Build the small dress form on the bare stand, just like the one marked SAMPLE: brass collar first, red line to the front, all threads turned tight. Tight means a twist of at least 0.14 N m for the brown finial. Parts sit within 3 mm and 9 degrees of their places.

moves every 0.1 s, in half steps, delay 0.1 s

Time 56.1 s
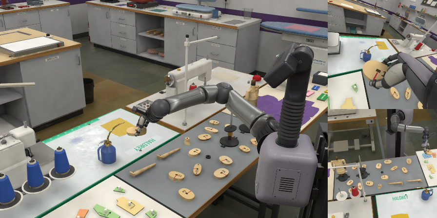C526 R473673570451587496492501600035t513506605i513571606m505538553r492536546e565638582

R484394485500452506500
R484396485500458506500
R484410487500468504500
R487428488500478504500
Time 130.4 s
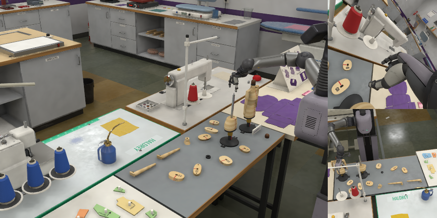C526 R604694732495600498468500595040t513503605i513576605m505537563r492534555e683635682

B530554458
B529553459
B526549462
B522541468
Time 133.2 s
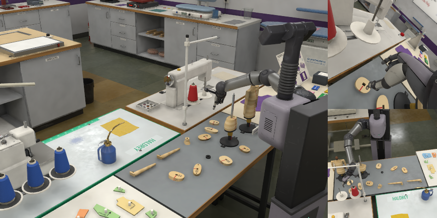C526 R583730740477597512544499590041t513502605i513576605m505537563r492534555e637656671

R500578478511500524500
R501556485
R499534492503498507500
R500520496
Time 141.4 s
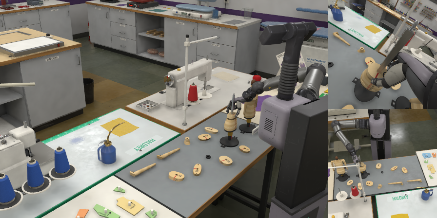C526 R596713680473591469427502568026t512512604i513563605m505538553r492537546e693645662

Rt500498500i501502500
Rt500497500i501503500
Rt500496500i500504500
Rt501492500i500509500m500499504r500499504
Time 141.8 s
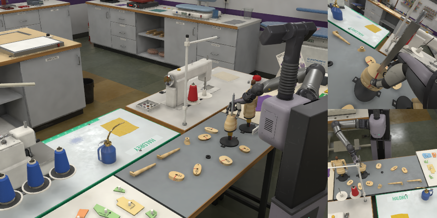C526 R596715680473591469427502568030t512509604i513567605m505538553r492537546e692645662

Rt500494500i499508500m500499506r500497505
Rt500497500m500499506r500498506
Rm500500505r500499505
Rm500500504r500500504
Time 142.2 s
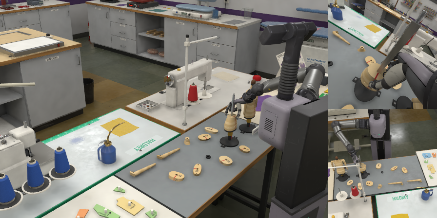C526 R596715680473591469427502568040t512503604i513575605m505536559r492534552e692645662

R500496500t500499500i500502500
R507484506502506499500
R513472512503514497500
R518470513504526494500
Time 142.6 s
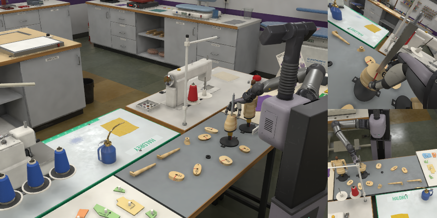C526 R597714681473592470428502569042t512502604i513577605m505536562r492534555e692645662

R518476513505538492500
R518486508507546491500
R515494505509550490500
R518504502507550491500
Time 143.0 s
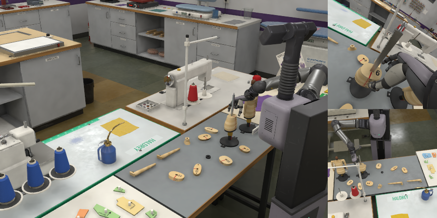C526 R600711683472594479446503584042t512502604i513577605m505536562r492534555e696645660

R518510497507552491500
R521516492505552492500
R521522488505552492500
R522528485504552494500
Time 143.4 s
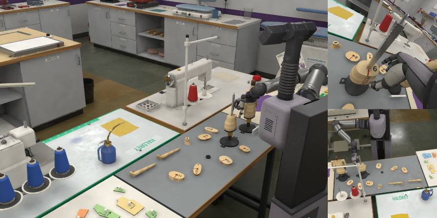C526 R603713683473596489468502595042t512502604i513577605m505536562r492534555e694645661

R523532481502552495500
R521536477502552495500
R519538471501552497500e448508526
R516540468501552497500e440512529
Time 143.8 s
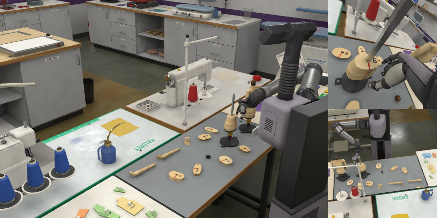C526 R607718680474596499499501600042t512502604i513577605m505536562r492534555e687645665

R513542467502552499500
R513544465503552501500
R511546462501552504500
R510546458502552506500
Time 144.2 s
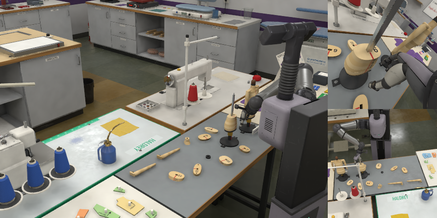C526 R609725676474596506524500597042t512502604i513577605m505536562r492534555e680646668

R509546456502552506500
R509544456505552507500
R508542454505552509500
R508540454507552508500
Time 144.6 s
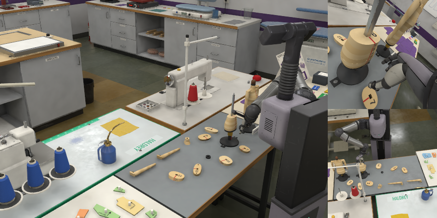C526 R611733669474595516553500585042t512502604i513577605m505536562r492534555e665653673

R508538452508552510500
R508536452510550509500e428550501
R508536452510550509500e423534499
R507538457509546507500e421528493
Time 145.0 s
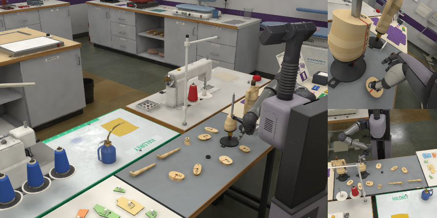C526 R612738663475593526572500569042t512502604i513577605m505536562r492534555e657660674

R506538464508540505500e424520490
R505534473508530504500e441516492
R503530480505520502500e454512492
R502524489e467506493
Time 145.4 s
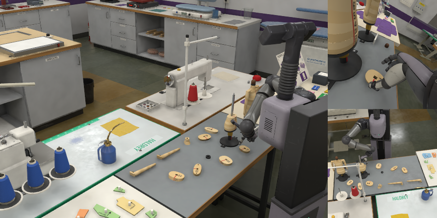C526 R613744658478591535585500553042t512502604i513577605m505536562r492534555e645664673

R500516494e474496495
R499510496
hold
hold
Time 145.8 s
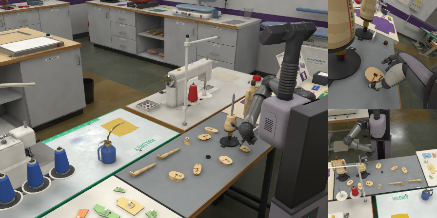C526 R613746657479591537586500550042t512502604i513577605m505536562r492534555e641664672

hold
R500516500t500503500i500497500
R501532502500498500500t500506500i500495500
R501544502t500502500i500498500
R500542500t500506500i500495500
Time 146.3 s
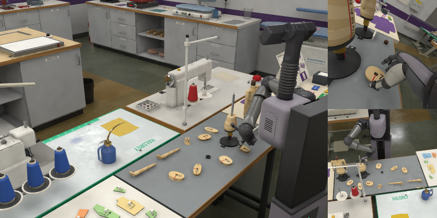C526 R614749657479591536586500551037t512505604i513573605m505536562r492534555e639666671

R499530498t500502500i500497500
R499518498t500504500i500496500
Rt500504500i500495500
hold
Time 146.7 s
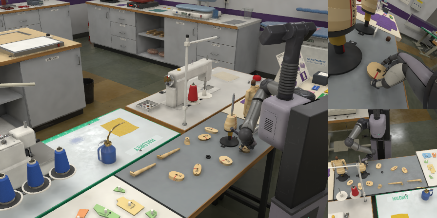C526 R614754657479591536586500551032t512509604i513570605m505536562r492534555e638669671

Rt500504500i500495500
Rt500501500i500498500
Rt501509499i501490499m500500499r500500499
Rt502518497i502483497m500500497r500500497
Rt502522496i502479495
Rm500500497
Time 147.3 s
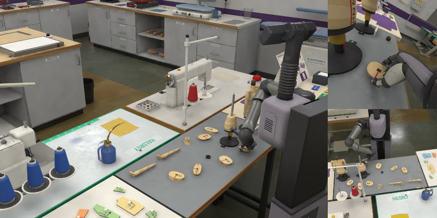C526 R614755657479591536586500551026t513512604i513565605m505537560r492534553e638669671

Rt501523496i502478495m500500497r500500498
Rt502523495r500500498
R499496498500498500500m500500497r500500498
R498474501497494499500
R496450506495490498500t501523495m500500498r500500498
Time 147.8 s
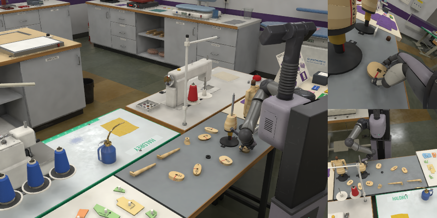C526 R614754657479591536586500551025t513513604i512565605m505537556r492534550e639668671

R493424515489480493500t501522495m500500498
R491410522485470489500
R489406528481462484500m500501498r500501498
R488406530480458482500
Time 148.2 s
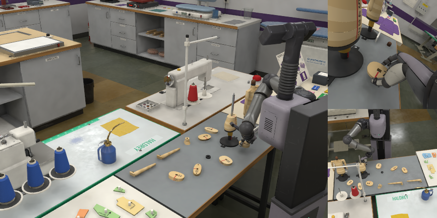C526 R613745659478593530581500559025t513513604i512565605m505537554r492534549e642659672

R488408530482456481500
R490406529484454480500e569416489
R490404529486454480500r500501500e573422485
R490402529487454482500
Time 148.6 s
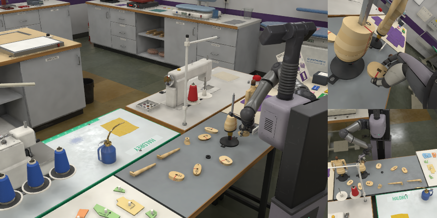C526 R611731664482597515565500576026t513513604i512565605m505538553r492535547e652644672

R490400529489452483500
R488398530493450486500
R488398530496448489500
R488400530499448492500
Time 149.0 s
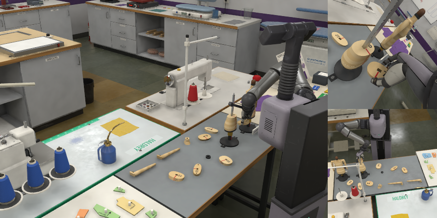C526 R610716668489599505544500590026t513513604i512565605m505538553r492536547e664633668

R489402528500448494500
R489402528501448497500
R492404524501448502500
R496406523500448506500
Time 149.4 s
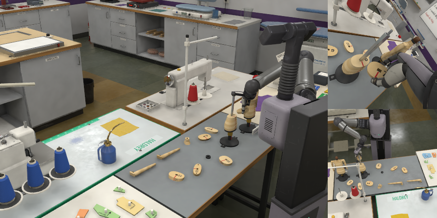C526 R608698674492600501514500599026t513513604i512565605m505538553r492536547e680628661

R499410520502448510500
R500414517500448513500
R499422513499450515500
R496430512498450518500
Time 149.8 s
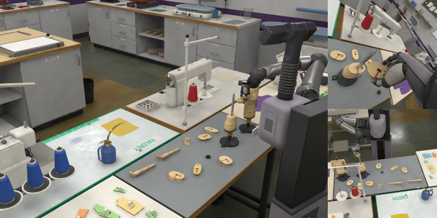C526 R608685677486599498486500599026t513513604i512565605m505538553r492536547e694632656

R491440510496450518500
R486450509494452519500
R479464508493452520500
R471474509490452519500
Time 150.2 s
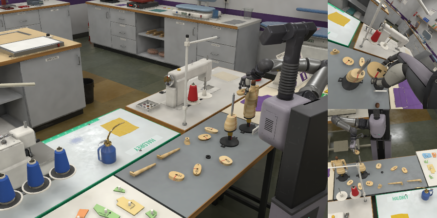C526 R607675678478597491460500592026t513513604i512565605m505538553r492536547e702639653

R465484509490452519500t500522495i503477495
R462494508489454517500
R462500508489458517500
R463508505490464514500
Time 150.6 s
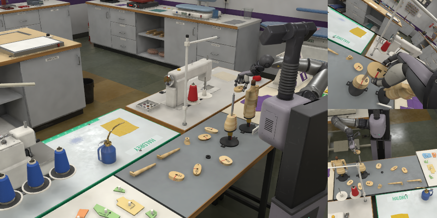C526 R602673679473594480440500580026t511513604i513565605m505538553r492536547e701641654

R472512504492474512500
R479514501494482507500
R487512500497488503500
R491510499
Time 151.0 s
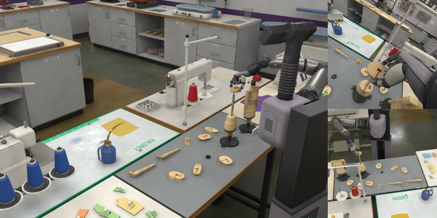C526 R598675680471591471428500569026t511513604i513565605m505538553r492536547e699641656

hold
hold
hold
hold
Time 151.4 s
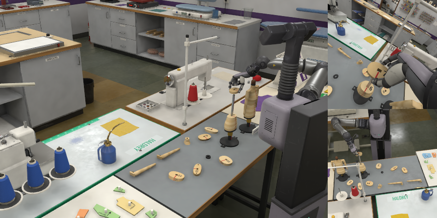C526 R597676680472591469426500567026t511513604i513565605m505538553r492536547e698641657

R499502498499502498500t503522495
R499506496498504494500
R497510497499506492500
R497512497
R497514497
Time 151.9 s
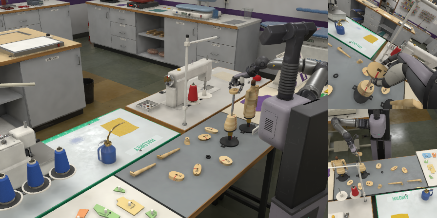C526 R597677680474591469427502569026t512513604i513565605m505538553r492536547e697640657

R499516498
R499516498
R499514498
R497512499
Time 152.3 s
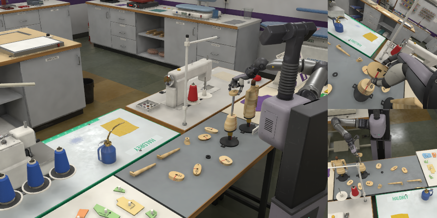C526 R597679680474592470428503569026t512513604i513565605m505538553r492536547e697640657

hold
R499506498
hold
hold
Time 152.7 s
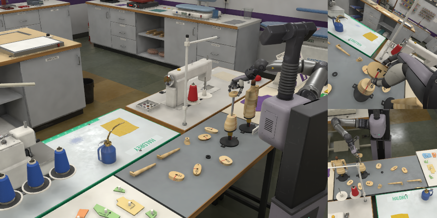C526 R596681680474592470428503569026t512513604i513565605m505538553r492536547e697641657

hold
R499526498
R497554499500498500500
R497590499
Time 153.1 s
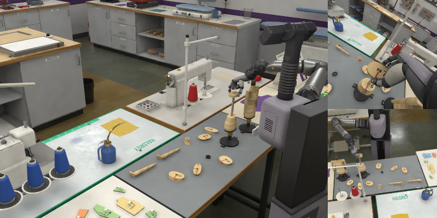C526 R597682680474592470428503569026t512513604i513565605m505538553r492536547e697641657

R497610499500496500500
R499620498
R499616496
R499594496
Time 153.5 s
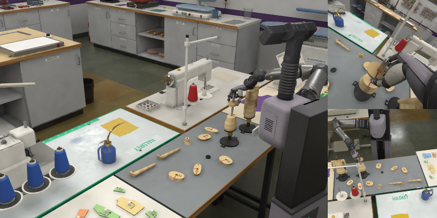C526 R596700680475592469427503568026t512513604i513565605m505538553r492536547e696645660

R499570498t502517497i502483497e492522512
R499542498t501506499i501494499e492514507
R499522498t500499500i500501500e495508504
R499510498t500498500i500502500e496502501
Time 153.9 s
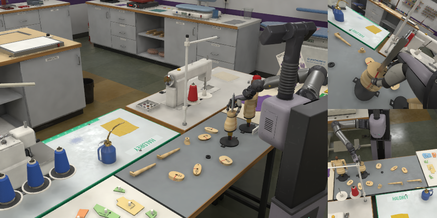C526 R596711680475592469426503568027t512512604i513566606m505538553r492536547e694647661

Rt500497500i500503500e498500501
Rt500496500i500504500
Rt501492500i500508500m500499504r500499504
Rm500498506
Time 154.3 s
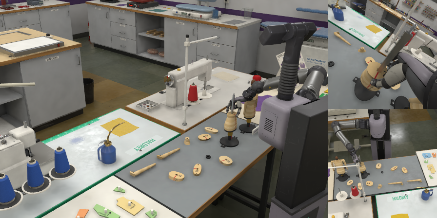C526 R596712680475592469426503568032t512509604i513569606m505538553r492536547e694647661

Rt501496500i500504500m500499507r500499504
Rt500499500m500500505r500499504
Rm500501504r500499504
R500496500t500497500i500504500
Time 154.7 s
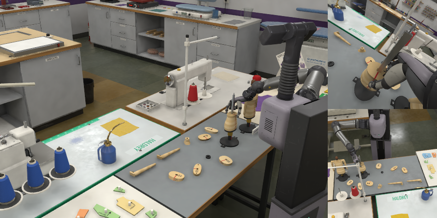C526 R596712680475592469426503568040t513503604i513575606m505536560r492534553e694647661

R505482507500504500500r500500502
R509466518501510497500t500497500
R507458525501522497500
R505458530503534497500
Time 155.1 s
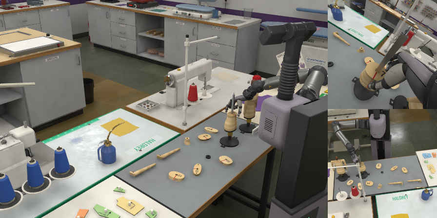C526 R597709682474592470428503570045t513500604i513579606m505537562r492534555e695647660

R502464533503542497500
R501466536505546496500
R500464539505548496500
R500464539503548497500
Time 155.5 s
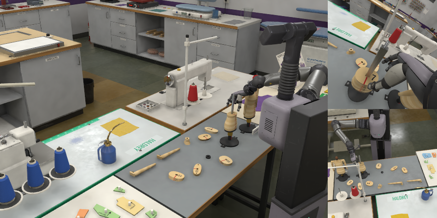C526 R598703687470593477445503584046t513499604i513579606m505537562r492534555e695644660

R497464537503550497500
R496464536503550497500
R495466532503550497500e469474509
R494466530503548497500e466476511
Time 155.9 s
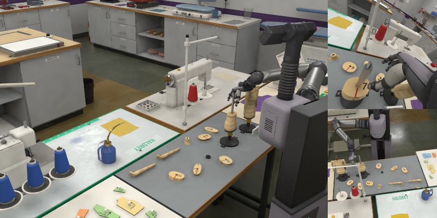C526 R598698694467594487470503595046t513499604i513579606m505537562r492534555e691640661

R493470528501548497500
R493470526501548497500
R495472526501550497500
R494472524501550497500
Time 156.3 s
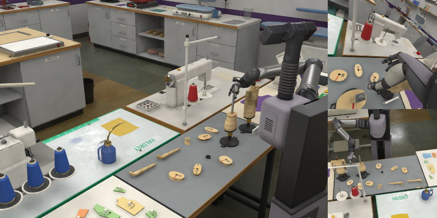C526 R597694698467594495492503600046t513499604i513579606m505537562r492534555e687637662

R496474523501548497500
R495476521499544498500
R495476521499538498500
R496476518500530500500
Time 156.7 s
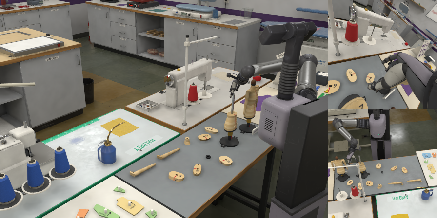C526 R597690702468595504518502598046t513499604i513579606m505537562r492534555e680632664

R496482512
hold
hold
hold
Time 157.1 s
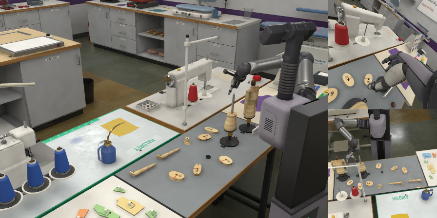C526 R596687705468595508531503595046t513499604i513579606m505537562r492534555e676630664

hold
B500499501
B503492507
B508480518
B513466530
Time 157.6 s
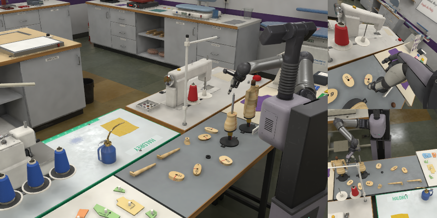C526 R596687705468595508530502595046t513499604i513579606m505537562r492534555e676630665

B518455540
B521448546
B522445549
B522447549
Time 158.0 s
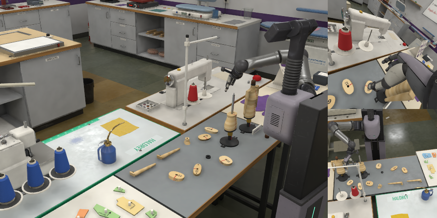C526 R592687717468595504520502598046t513499604i513579606m505537562r492534555e675630685

B520452544
B516461535
B510473524
B505487512
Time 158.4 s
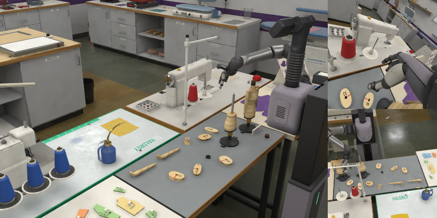C526 R585687730467595500507503600046t513499604i513579606m505537562r492534555e672630708

R500496489502500499500
R499496492
hold
hold
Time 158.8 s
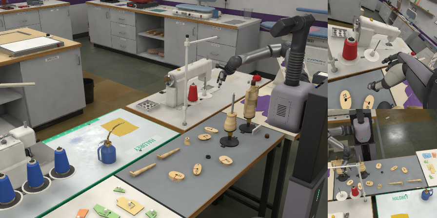C526 R583687730468595500504502600046t513499604i513579606m505537562r492534555e670630712

hold
hold
hold
hold
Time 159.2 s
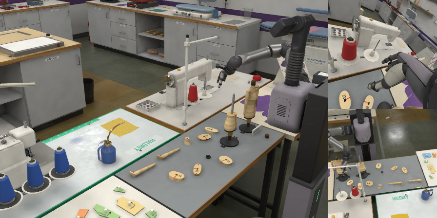C526 R583687731468595499505502600046t513499604i513579606m505537562r492534555e671630712

hold
hold
R504504492500506494500
R506510487499512485500
R508512482498520477500
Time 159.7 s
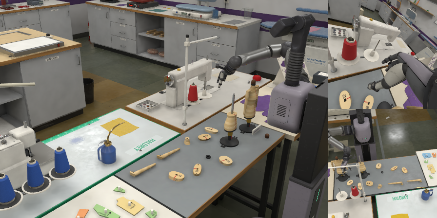C526 R583687731468595500505502600046t513499604i513579606m505537562r492534555e670630712

R511512479497528469500
R511510479496532465500
R512508476493534464500
R512506476491534465500
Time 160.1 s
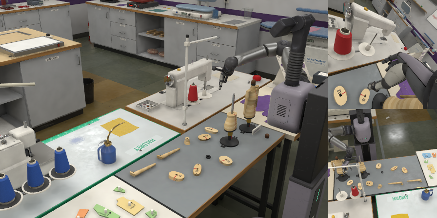C526 R586690728482598501518502598046t513499604i513579606m505537562r492534555e662627710

R512508476489536464500
R512508476487536464500
R512510476487538466500
R513512478486538469500
